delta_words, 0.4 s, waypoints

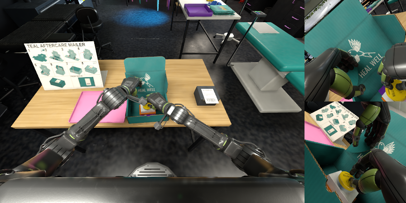R -23 547 376, -36 84 40, -56 -54 62, 4, tips 16 37 124, 21 57 125, 4 56 125, -12 57 122, -28 59 109. L -78 470 409, 10 93 36, -24 38 -89, 46, tips 15 -16 124, 21 -77 125, 4 -78 125, -13 -78 122, -28 -80 109. Base. Head 0 54. Camera 1430, 0 81 58, 100 0 0

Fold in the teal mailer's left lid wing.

R right 3 down 7 near 1 tipnear 1 tipright 1 open 17t499483504i500500500m500500500r500500499l500500500 L left 31 up 1 near 46 tipnear 1 cw 6 open 1t500500500i500500500m500499500r500500499l500500500 B500500500 E500500
